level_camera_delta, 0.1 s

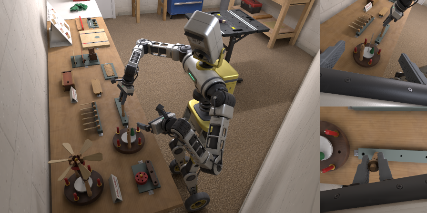R -181 954 1095, -27 94 -19, -56 0 83, 18. L -5 763 764, -56 47 68, 77 0 64, 110. Base. Camera 1101, 3 67 74, 100 -5 0

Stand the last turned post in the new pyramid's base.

R500489500500500500482 B500500500
